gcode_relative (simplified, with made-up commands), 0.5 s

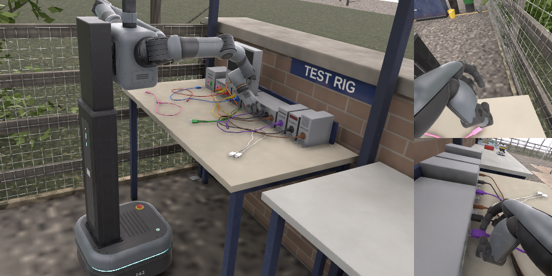R 651 -228 881, 40 -15 -90, -34 -94 1, 3, tips 17 31 107, 25 57 109, 6 45 63, -14 43 56. L 280 440 989, 5 47 -88, 97 19 16, 18, tips 17 -22 108, 26 -70 109, 6 -44 75, -13 -40 67. Base. Camera -629 -1621 1568, 52 75 -41, 83 -55 7

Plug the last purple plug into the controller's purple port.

T1 G91 G1 X0.7 Y0.8 Z2.3 A1.4 B-0.1 C0.4 S0.0
T2 G91 G1 X0.0 Y0.0 Z0.0 A0.0 B0.0 C0.0 S18.1
